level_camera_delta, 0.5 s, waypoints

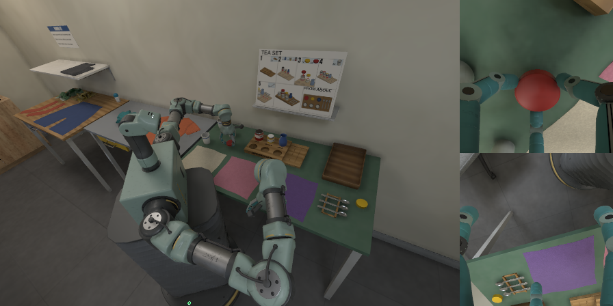R 62 695 416, 0 100 0, -19 0 98, 142, tips 0 -82 147, 71 41 147, -71 41 147. L -104 848 1071, 2 100 3, 48 2 -87, 51, tips 0 35 146, 28 -16 146, -29 -17 146. Base. Camera 892, -8 66 75, 99 13 0

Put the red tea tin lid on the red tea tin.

R500500500500500500500 L526444495507500496485t500495499i495503499m506504498 B500500500
